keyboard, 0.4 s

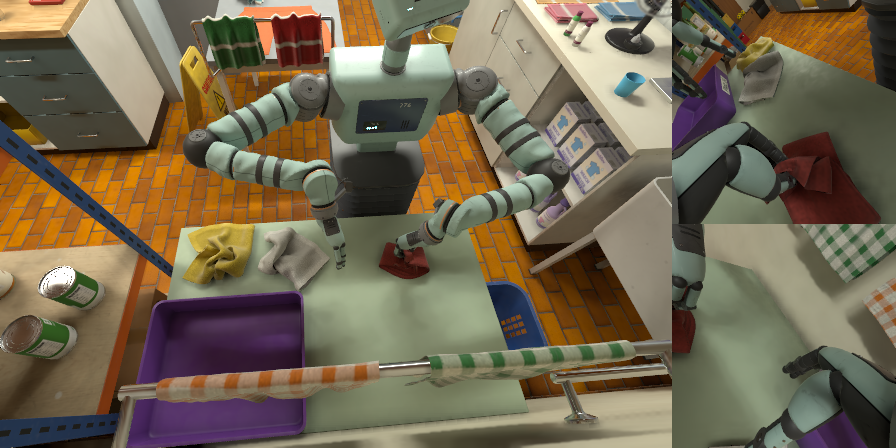R 7 730 349, 0 100 0, 31 0 -95, 81, tips 12 -10 103, 18 86 105, 4 89 106. L 213 802 378, 17 99 3, 98 -17 14, 0, tips 9 -36 103, 14 -46 104, 3 -49 105. Base. Camera 1716, 1 86 50, 100 -1 0

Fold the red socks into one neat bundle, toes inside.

R> w1 e6 L> a21 f25 e3 l3
